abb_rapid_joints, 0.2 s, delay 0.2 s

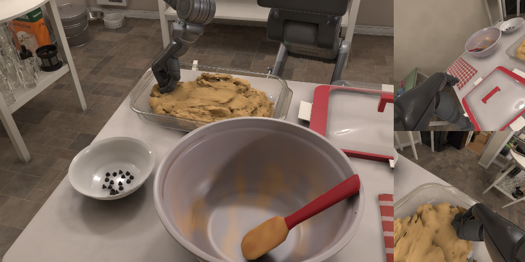R joints 106 34 -100 92 -109 93 -38, 587 -184 14, 16 28 -95, 21 -95 -24, 0, tips 37 67 99, 21 42 63, 5 40 63, -10 38 59, -21 38 55. L joints 142 71 -87 96 92 -97 26, 458 402 318, 0 0 -100, -100 0 0, 96, tips 15 12 123, 21 -106 124, 4 -106 125, -13 -107 122, -28 -104 102. Torso joints 173. Base. Camera 1280 256 558, -68 -37 -64, -44 90 -6
T_ROB_R: MoveAbsJ [105.6,33.6,-99.5,92.3,-109.3,93.1,-37.9], vmax, fine, tool0;
T_ROB_R: g_MoveTo 0.0;
T_ROB_R: Set_thumb [37.1,66.7,99.4];
T_ROB_R: Set_index [20.5,41.8,63.3];
T_ROB_R: Set_middle [5.4,39.8,63.5];
T_ROB_R: Set_ring [-10.2,37.9,58.7];
T_ROB_R: Set_little [-21.4,38.1,54.7];
T_ROB_L: MoveAbsJ [141.9,70.9,-87.1,96.5,92.4,-97.2,25.8], vmax, fine, tool0;
T_ROB_L: g_MoveTo 96.0;
T_ROB_L: Set_thumb [15.0,12.0,123.1];
T_ROB_L: Set_index [21.1,-105.7,124.2];
T_ROB_L: Set_middle [4.0,-106.2,125.3];
T_ROB_L: Set_ring [-12.5,-106.9,121.5];
T_ROB_L: Set_little [-28.1,-104.4,102.2];
Set_torso [173.3];
Set_base [0.0,0.0,0.0];

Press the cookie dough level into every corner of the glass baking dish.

T_ROB_R: MoveAbsJ [108.6,34.3,-97.4,92.8,-105.6,96.4,-39.1], vmax, fine, tool0;
T_ROB_R: Set_thumb [33.3,64.8,103.3];
T_ROB_R: Set_index [20.5,41.8,63.2];
T_ROB_R: Set_middle [5.4,40.5,63.8];
T_ROB_R: Set_ring [-10.0,37.9,58.7];
T_ROB_R: Set_little [-21.4,38.0,54.7];
T_ROB_L: MoveAbsJ [142.0,71.1,-87.0,96.4,92.4,-97.3,25.6], vmax, fine, tool0;
Set_base [-0.2,-0.1,-0.1];
